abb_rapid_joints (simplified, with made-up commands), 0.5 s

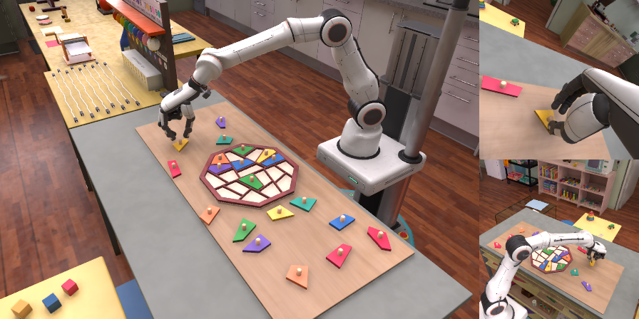R joints 26 23 86 -14 39 -5, 705 -296 65, -1 0 -100, 88 -48 -1, 25, tips 21 43 177, 33 90 179, 9 90 178, -14 57 93, -30 55 84. Torso joints 376. Base. Camera 1097 796 797, -41 -69 -60, -85 52 -1
MoveAbsJ [25.7,23.1,86.3,-13.8,39.4,-4.6], v10, fine, tool0;
g_MoveTo 25.3;
Set_thumb [21.1,43.2,176.9];
Set_index [33.2,89.8,178.6];
Set_middle [8.8,89.9,178.2];
Set_ring [-13.7,57.2,93.4];
Set_little [-30.4,55.4,84.4];
Set_torso [376.1];
Set_base [0.0,0.0,0.0];

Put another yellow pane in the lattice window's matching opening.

MoveAbsJ [25.5,22.9,86.7,-14.1,38.9,-4.1], v10, fine, tool0;
g_MoveTo 25.4;
Set_middle [8.8,90.4,178.2];
Set_ring [-13.7,57.4,93.0];
Set_little [-30.1,55.5,84.4];
Set_base [0.0,-0.1,0.0];
